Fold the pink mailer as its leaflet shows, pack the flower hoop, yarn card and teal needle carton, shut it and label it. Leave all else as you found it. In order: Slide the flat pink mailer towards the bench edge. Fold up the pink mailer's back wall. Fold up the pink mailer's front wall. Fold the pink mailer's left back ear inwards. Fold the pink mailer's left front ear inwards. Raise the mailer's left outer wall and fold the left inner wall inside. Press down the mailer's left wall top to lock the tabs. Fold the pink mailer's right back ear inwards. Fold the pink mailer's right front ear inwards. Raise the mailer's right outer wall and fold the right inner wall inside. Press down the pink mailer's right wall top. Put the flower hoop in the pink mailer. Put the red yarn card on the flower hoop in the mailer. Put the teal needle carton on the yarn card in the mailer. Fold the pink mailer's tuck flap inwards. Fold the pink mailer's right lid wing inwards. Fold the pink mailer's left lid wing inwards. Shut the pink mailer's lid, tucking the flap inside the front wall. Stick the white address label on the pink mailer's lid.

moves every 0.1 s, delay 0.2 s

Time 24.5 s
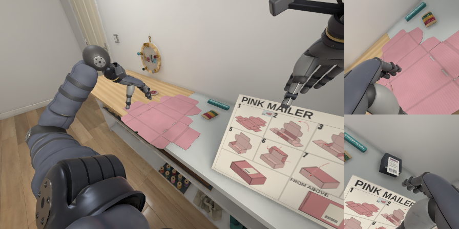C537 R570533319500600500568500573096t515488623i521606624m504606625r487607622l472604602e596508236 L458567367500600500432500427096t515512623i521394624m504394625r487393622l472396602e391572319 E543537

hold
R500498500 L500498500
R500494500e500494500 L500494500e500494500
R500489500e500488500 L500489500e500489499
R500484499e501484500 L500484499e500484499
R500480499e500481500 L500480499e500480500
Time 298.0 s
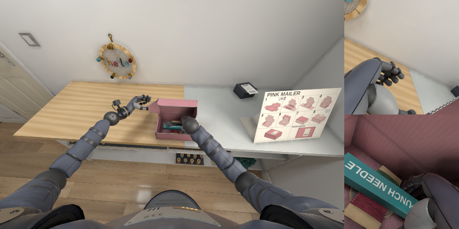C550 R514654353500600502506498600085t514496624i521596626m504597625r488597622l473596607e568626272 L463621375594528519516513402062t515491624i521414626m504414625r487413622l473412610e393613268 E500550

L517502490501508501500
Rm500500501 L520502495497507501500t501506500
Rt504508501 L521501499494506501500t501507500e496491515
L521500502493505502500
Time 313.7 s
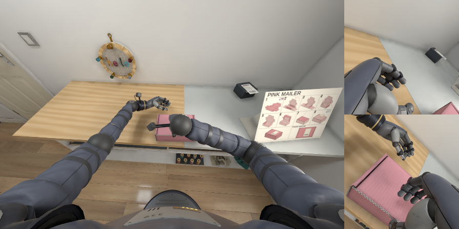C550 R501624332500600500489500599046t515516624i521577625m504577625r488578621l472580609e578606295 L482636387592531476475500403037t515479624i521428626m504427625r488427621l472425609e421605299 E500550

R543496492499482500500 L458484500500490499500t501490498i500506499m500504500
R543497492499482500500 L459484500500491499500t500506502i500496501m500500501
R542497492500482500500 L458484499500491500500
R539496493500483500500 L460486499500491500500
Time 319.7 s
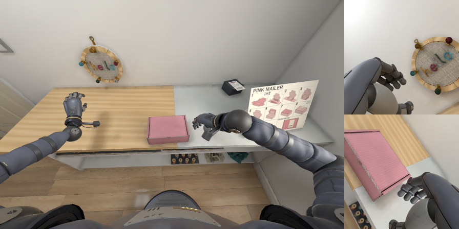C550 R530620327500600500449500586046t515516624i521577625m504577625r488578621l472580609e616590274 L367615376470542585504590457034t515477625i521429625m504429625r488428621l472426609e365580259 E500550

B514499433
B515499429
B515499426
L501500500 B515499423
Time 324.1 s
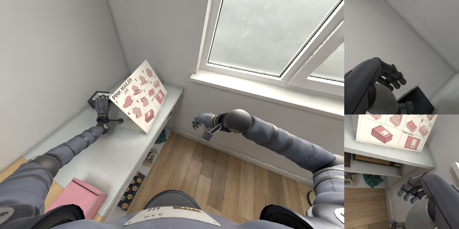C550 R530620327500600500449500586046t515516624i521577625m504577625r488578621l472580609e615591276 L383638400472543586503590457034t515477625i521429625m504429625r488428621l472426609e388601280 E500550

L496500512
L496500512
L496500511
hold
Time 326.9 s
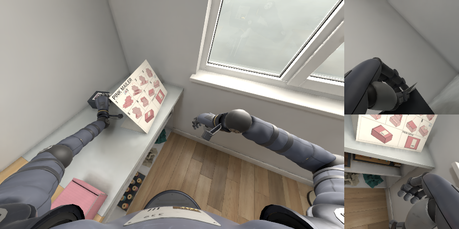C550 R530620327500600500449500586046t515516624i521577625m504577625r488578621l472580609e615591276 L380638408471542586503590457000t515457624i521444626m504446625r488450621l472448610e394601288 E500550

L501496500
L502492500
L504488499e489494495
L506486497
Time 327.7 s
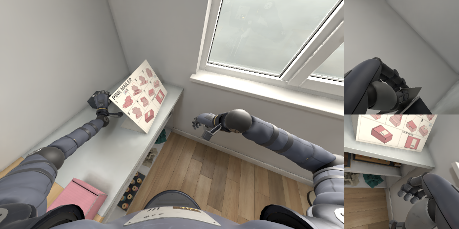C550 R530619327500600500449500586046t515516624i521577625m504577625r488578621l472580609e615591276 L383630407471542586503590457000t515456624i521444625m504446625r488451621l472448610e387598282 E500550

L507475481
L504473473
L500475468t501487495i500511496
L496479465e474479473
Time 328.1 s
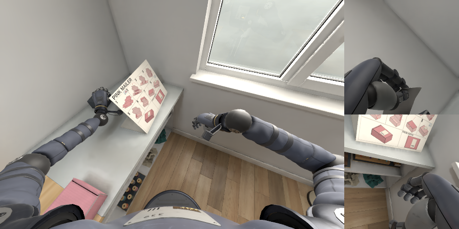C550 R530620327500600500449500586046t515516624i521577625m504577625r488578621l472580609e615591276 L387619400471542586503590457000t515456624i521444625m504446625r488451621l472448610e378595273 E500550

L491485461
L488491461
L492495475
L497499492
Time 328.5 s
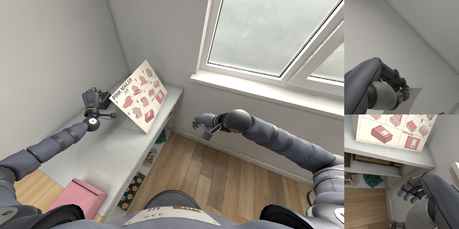C550 R530620327500600500449500586046t515516624i521577625m504577625r488578621l472580609e615591276 L384611384471542586503590457000t516456624i522445625m504446625r488451621l472448610e367585260 E500550

hold
hold
hold
hold
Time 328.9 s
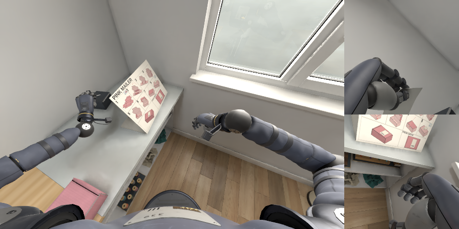C550 R530620327500600500449500586046t515516624i521577625m504577625r488578621l472580609e615591275 L383611379471542586503590457000t516456624i522445625m504446625r488451621l472448610e366584259 E500550

B500500502
B498500508
L500500500 B496500517
B495500526
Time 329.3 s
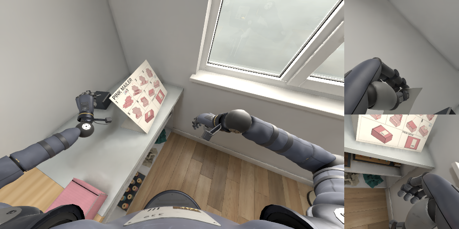C550 R530620327500600500449500586046t515516624i521577625m504577625r488578621l472580609e615591275 L383611379471542586503590457000t516456624i522445625m504446625r488451621l472448610e366584259 E500550

L498499498 B493500533
R499500500 Lt500487495r501502499 B491500541
R499500500 L499500499 B490500548
B489499555
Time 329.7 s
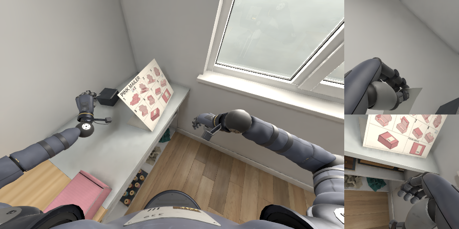C550 R530620327500600500449500586046t515516624i521577625m504577625r488578621l472580609e614591277 L383611379471542586503590457000t516456624i522445625m504446625r488451621l472448610e366584256 E500550

B488499561
L499499499 B486499566
B485499570
B485499574
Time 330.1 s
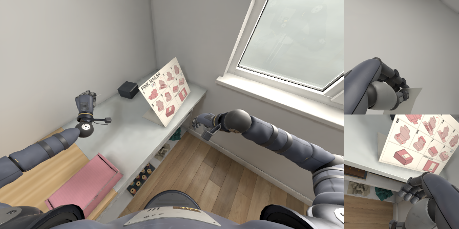C550 R529620327500600500449500586046t515516624i521577625m504577625r488578621l472580609e613591278 L382611379471542586503590457000t516456624i522445625m504446625r488451621l472448610e365584254 E500550

L500500499 B484499577
R500500500 B483499579
B483499581
L500499499 B484499581
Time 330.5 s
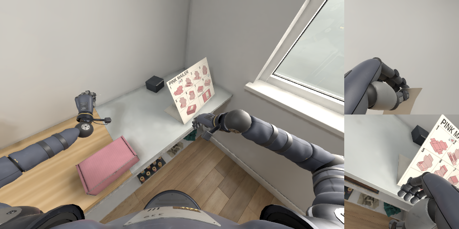C550 R530620327500600500449500586046t515516624i521577625m504577625r488578621l472580609e613591278 L382611379471542586503590457000t516456624i522445625m504446625r488451621l472448610e365584253 E500550

B484498580
R500500500 B484498578
B484499574
B485499570
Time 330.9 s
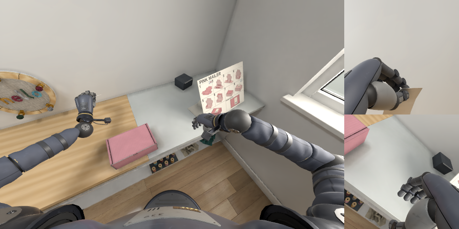C550 R529620327500600500449500586046t515516624i521577625m504577625r488578621l472580609e613591278 L382611379471542586503590457000t516456624i522445625m504446625r488451621l472448610e365584253 E500550

B486499568
B487499564
L501500501 B488499557
R501500500 B489499550
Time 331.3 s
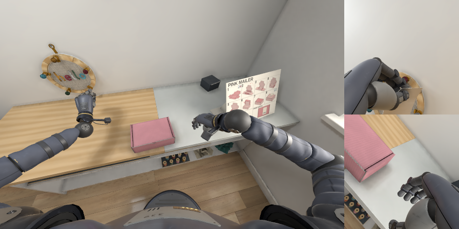C550 R529620327500600500449500586046t515516624i521577625m504577625r488578621l472580609e613591278 L382611379471542586503590457000t516456624i522445625m504446625r488451621l472448610e365584255 E500550

B491499543
Lt501488495i498511495r500501499 B493499535
L502500501 B495499527
B496499519
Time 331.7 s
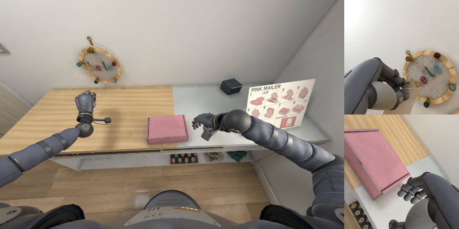C550 R530620327500600500449500586046t515516624i521577625m504577625r488578621l472580609e614591277 L382611379471542586503590457000t516456624i522445625m504446625r488451621l472448610e366584257 E500550

R501500500 B498499511
R502500500
L501500501r500499500
L501500501
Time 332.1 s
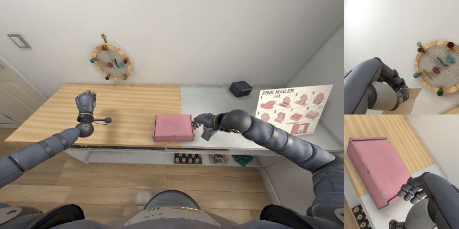C550 R530620327500600500449500586046t515516624i521577625m504577625r488578621l472580609e615591276 L383611379471542586503590457000t515456624i520445625m504447625r488451620l472448610e367584259 E500550

hold
Lr500499501
hold
hold
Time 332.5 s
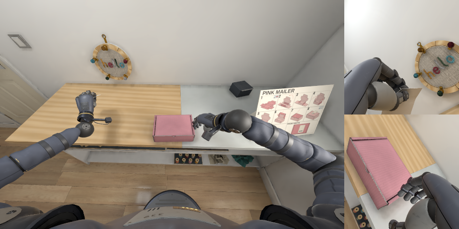C550 R530620327500600500449500586046t515516624i521577625m504577625r488578621l472580609e615591276 L383611379471542586503590457000t515456624i520445625m504447625r488450620l472448610e367584259 E500550

R503500506499494499500 L520499494500506497500 B500500500
R506500513499488498500 L540499488500512494500
R508499515499486499500 L547499486500514493500
R508498515499486499500 L546498486500513493500
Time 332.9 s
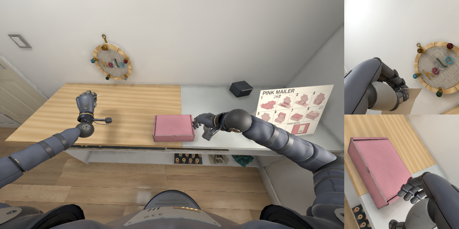C550 R531620330502600499441502581046t515516624i521577625m504577625r488578621l472580609e616589276 L392611377481543588504590457000t515456624i520445625m504447625r488450621l472448610e366584258 E500550

R507498515499487499500 L546498487499513493500
R506499515499487498500 L547499487499514493500
R506500515499486498500 L546500487500514493500
R506500515499486498500 L546500487500514493500
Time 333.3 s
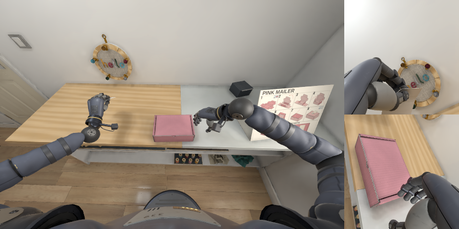C550 R534619335504600498427504569046t515516624i521577625m504577625r488578621l472580609e616586279 L411610372501545589504589455000t515456624i520445625m504447625r488450621l472448610e366585257 E500550

R507499514499486498500 L546499487500514493500e504506505
R507499514499486499500 L546498487500514493500
R507500515499486499500 L546498488500514493500
R507499515500486498500 L546500488500514493500
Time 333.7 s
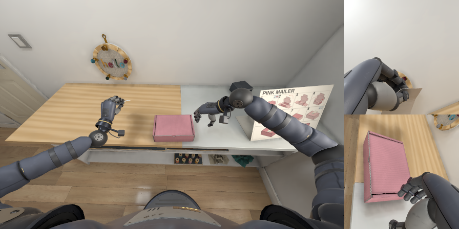C550 R537619342507600498414507551046t515516624i521577625m504577625r488578621l472580609e614584283 L432610366524543587504589454000t515456624i520445625m504447625r488450621l472448610e368588258 E500550

R507500514499487498500 L546501488500514493500
R506499514499487498500 L546501488500514493500
R507499514499486498500 L546503488500514493500
R507500514499486498500 L546505488500514493500e515514513
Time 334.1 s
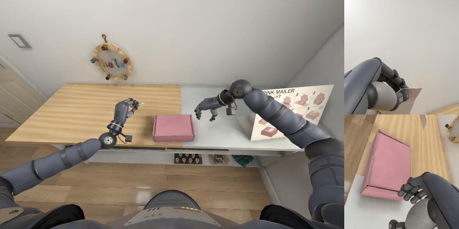C550 R540619348510599498406510532046t515516624i521577625m504577625r488578621l472580609e611583288 L454610360547540579504588453000t515456624i520445625m504447625r488450621l472448610e373595262 E500550

R507500515499486498500 L546505488500514494500
R506499514499487498500 L546505488499514494500
R503499508500492499500 L546506488499514493500
R501500502 L546506488500514493500
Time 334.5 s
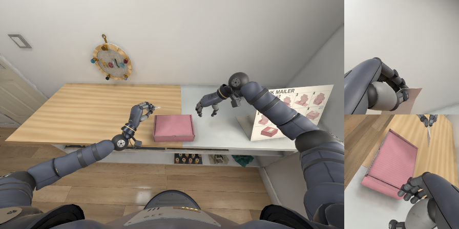C550 R543619355513599499401513511046t515516624i521577625m504577625r488578621l472580609e605582294 L475612354566534567502588453000t515456624i520445625m504447625r488450621l472448610e381602267 E500550

L546505488500513493500e523510521
L543505489500512494500
L526503494500508496500
L508501498
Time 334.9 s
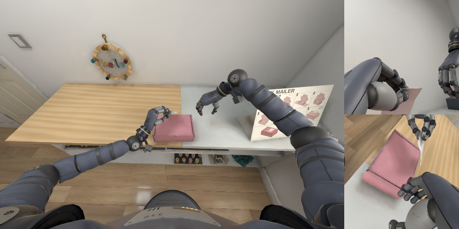C550 R544619356514599499401514506046t515516624i521577625m504577625r488578621l472580609e605582295 L496614349581526552502588452000t515456624i520445625m504447625r488450621l472448610e392608276 E500550

hold
hold
Lt501489496m500505497
hold
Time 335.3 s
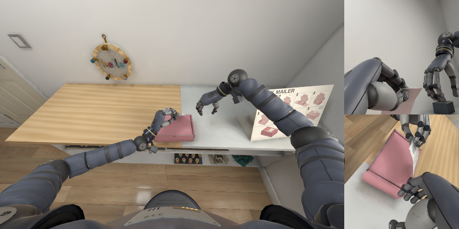C550 R544619356514599499401514507046t515516624i521577625m504577625r488578621l472580609e605582295 L501614348584525548502588452000t515456624i520445625m504447625r488450621l472448610e393608277 E500550

R501500501
R501500501
hold
hold
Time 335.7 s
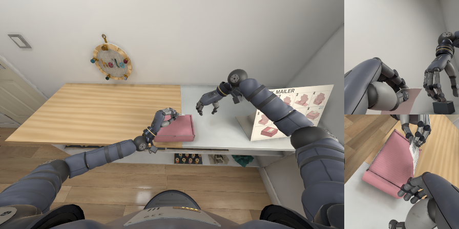C550 R544619357514599499401514507046t515516624i521577625m504577625r488578621l472580609e605582295 L501614348584525548502587452000t515457624i520445625m504447625r488450621l472448610e393608277 E500550

R490502502 L501507500500501500500
R481504504 L502513500
R477504505 L501514500500501500500
R478504504 L500513499
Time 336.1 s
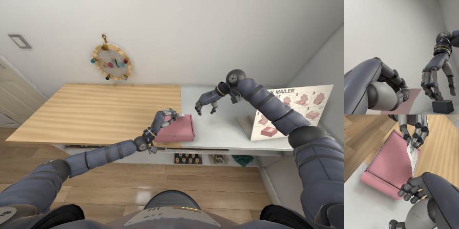C550 R539620358513599499401514507046t515516624i521577625m504577625r488578621l472580609e602583297 L501618347585525547501588452000t515457624i520445625m504447625r488450621l472448610e393608277 E500550

R478504504 L500511497
R478504504 L501509495500500501500
R479505503 L501508493500501502500
R479506501 L500509493500501502500
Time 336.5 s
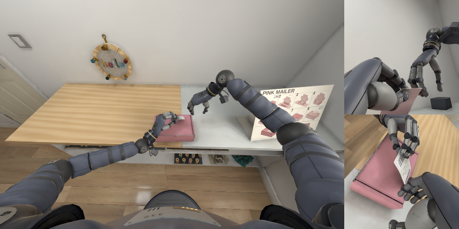C550 R529622360514599499401514507046t515516624i521577625m504577625r488578621l472580609e596584301 L501623346585526546500588452000t515457624i520445625m504447625r488450621l472448610e394609277 E500550

R478507500 L500509493500501503500
R479507499 L500508494500501505500
R479508499e489501506 L500508494500501505500
R479508499 L500508495500501504500
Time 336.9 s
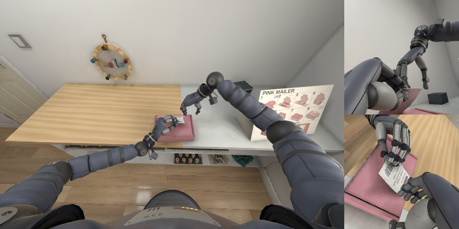C550 R519625360514599499401514507046t515516624i521577625m504577625r488578621l472580609e590586304 L501627343584530545494587452000t515457624i520445625m504447625r488450621l472448610e394609276 E500550

R479507499 L500505497500501503500
R480508499
R488510500
R497512500
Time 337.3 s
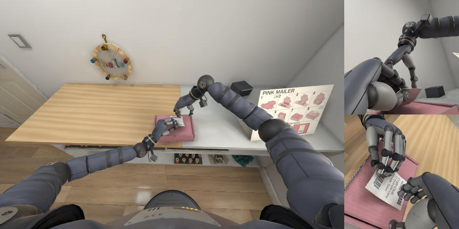C550 R511628359514599499401514507046t515516624i521577625m504577625r488578621l472580609e584587306 L501629342583533544491587452000t515457624i520445625m504447625r488450621l472448610e393609275 E500550

R500511499
R500509499
R500508500
R500507500
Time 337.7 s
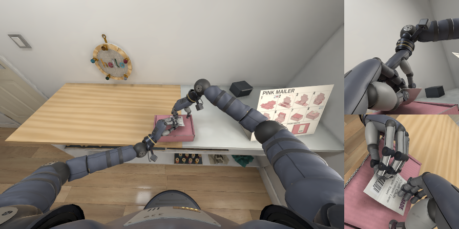C550 R510633359514599499401514507046t515516624i521577625m504577625r488578621l472580609e583589306 L501629342583533544491587452000t515457624i520445625m504447625r488450621l472448610e393609276 E500550

R500506500
R501507500
R501509500
R501511500i499502501m500502501
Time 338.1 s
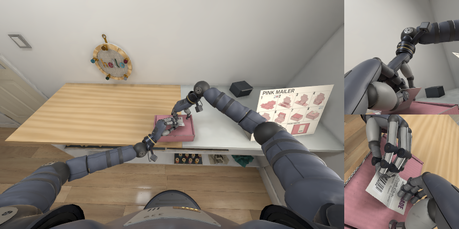C550 R510635360513599500401513507045t515516624i522576625m504576625r488578621l472580609e583590306 L501629342583533544491587452000t514457624i520446625m504447625r488450621l472448610e393609276 E500550

R502511500i499503501
Ri499505501m500504501
Ri499506501
Ri499507501m500505501
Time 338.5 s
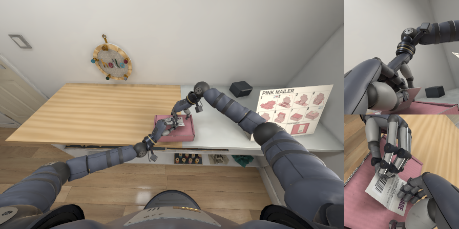C550 R510635360512599500401512506043t515516624i521574625m504575625r488578621l472580609e583591306 L501629342583533544491587452000t514457624i520446625m504447625r488450621l472448610e393609276 E500550

Ri499507501 Lt501491497i500508497m500503499
Ri499508502m500506502 Lt500497499i500503499m500501499
Lt500501500i500499500m500499500r500499500l500499500
Ri499509501m500506502 Lt500502500i500498500m500498500r500497500l500497500
Ri499510501 L500500501t501503500i500496500m500496500r500496500l500496500
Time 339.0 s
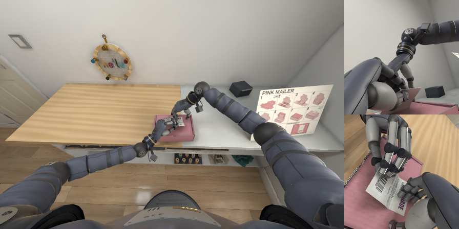C550 R510635360511599500401511506044t515516624i521575625m504576625r488578621l472580609e583591306 L501629342583533544491587452000t514458624i520445625m504447625r488450621l472448610e393609276 E500550

Lt501504500i500495500m500495500r500495500l500495500
R502512500499501497500 Lt502510499i500493500m500493500r500490500l500491500
Lt502511499i501496500
Lt503510499m500496500l500493500
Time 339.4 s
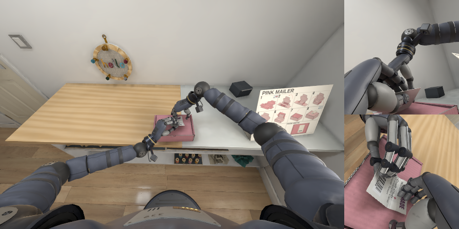C550 R510634360511599500401511506047t515516624i521577626m504578625r488578621l472580609e583591306 L501628342583533544491587452006t513462624i520441625m504442625r488445621l472443610e393609276 E500550

Lm500498501r499497501l500496500
Ri500508500 Lt502502500i501499501
hold
Lt502498500
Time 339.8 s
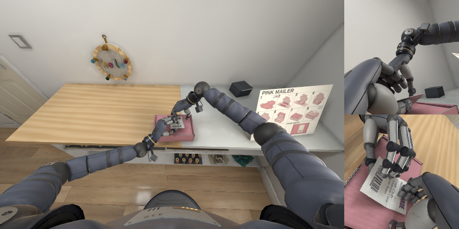C550 R510634360511599500401511507047t515516624i521577626m504578625r488578621l472580609e583591306 L501628342583533544491587452022t515474624i521438625m504437625r488437621l472435610e393609276 E500550

Lt502497501
L500500501t501496501
Rm499504502
L500500502t501497500
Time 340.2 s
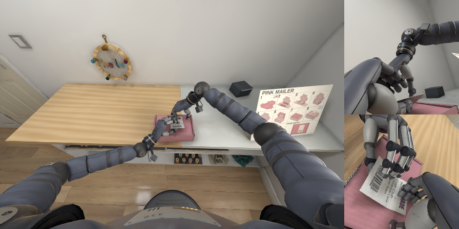C550 R510635360511599500401511507046t515516624i521577625m504578625r488578621l472580609e583591306 L501628342583533544491587452021t515473624i521437626m504437626r487436622l472435610e393609276 E500550

Ri501508501 Lt502497500
hold
hold
Rm499504502 Lt500500499
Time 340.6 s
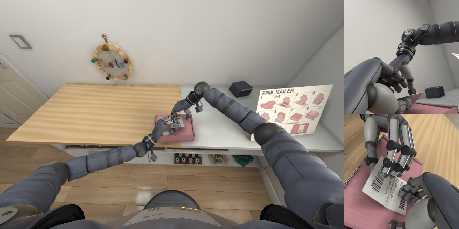C550 R510635360511599500401511507046t515516624i521577625m504578625r488578621l472580609e583591306 L501628342583533544491587452018t515470625i521437626m504437626r487436622l472435610e393609276 E500550

L500502503t499501500
Rm499503502 L500502504
Ri501509500 Lt499501500
hold
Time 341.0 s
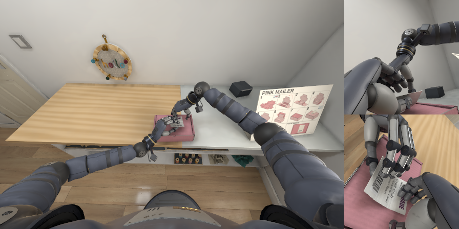C550 R510635360511599500401511507046t515516624i521577625m504578625r488578621l472580609e583591306 L501628343583533544491587452018t516469624i521437626m504437626r487436622l472435610e393609277 E500550

hold
L499501498
R503511501 L499501494
Ri501507501 L498501492
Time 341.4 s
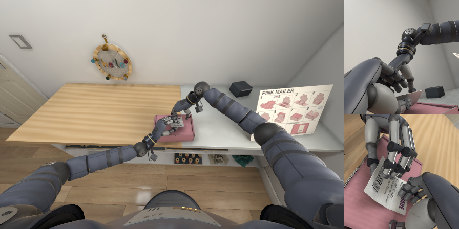C550 R510635360511599500401511507047t515516624i521579625m504578625r488578621l472580609e583591306 L501628342583533544491587452018t515470624i521437626m504437626r487436622l472435610e393609276 E500550

L498501492
Ri500506501 L498501493
Ri500505500 L497500493e495497497
L492496492
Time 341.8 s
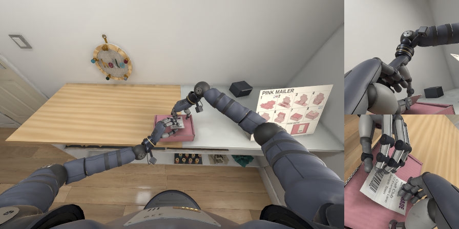C550 R510634360511599500401511507047t515516624i521579626m504578625r488578621l472580609e583591306 L501628338583533544491587452018t515470624i521437626m504437626r487436622l472435610e391609273 E500550

L485491493
Ri500504500 L475489494
L467487497
L460486500
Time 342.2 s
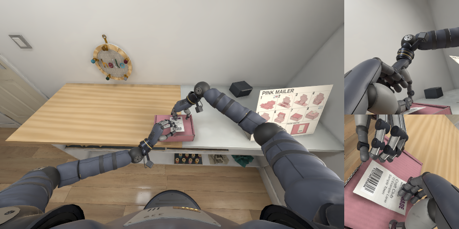C550 R510635360511599500401511507047t515516624i521579625m504578625r488578621l472580609e583591306 L496625334583533544491587452018t515470624i521437626m504437626r487436622l472435610e384605270 E500550

Ri500503501 L455485502
L453486502
Ri500503501 L452486502e474462488
L453486502
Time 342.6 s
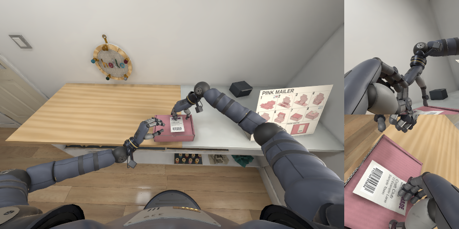C550 R510635360511599500401511507047t515516624i521579625m504578625r488578621l472580609e583591306 L477618333583533544491587452018t515470624i521437626m504437626r487436622l472435610e371591264 E500550

Ri500503500m500504501 L456487502
Ri500502500 L474492502
L492498502
hold
